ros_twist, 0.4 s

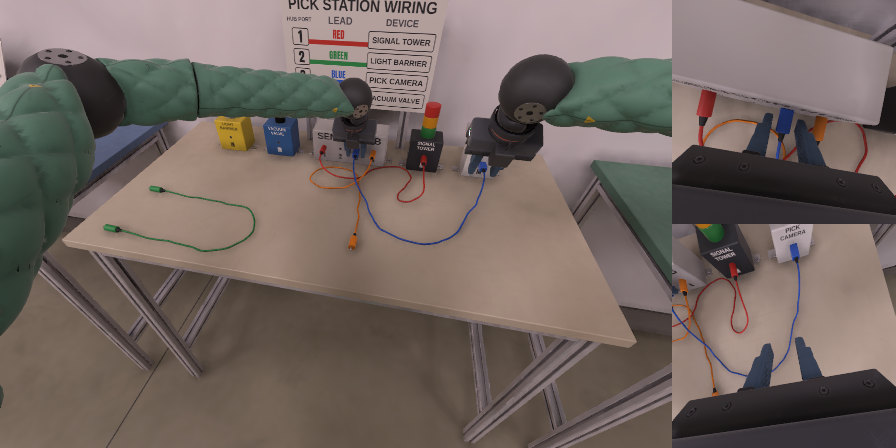R 650 -353 1035, 42 -14 -90, -31 -95 0, 32. L 936 -136 916, 40 -12 -91, -28 -96 0, 32. Camera 146 -12 1384, 72 -6 -69, -9 -100 0

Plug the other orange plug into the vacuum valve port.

right_twist: {linear: {x: 0.000, y: 0.000, z: 0.000}, angular: {x: 0.00, y: 0.00, z: 0.00}}
right_gripper: {position: 0.032}
left_twist: {linear: {x: -0.061, y: 0.021, z: 0.069}, angular: {x: -0.02, y: 0.01, z: 0.11}}
left_gripper: {position: 0.032}
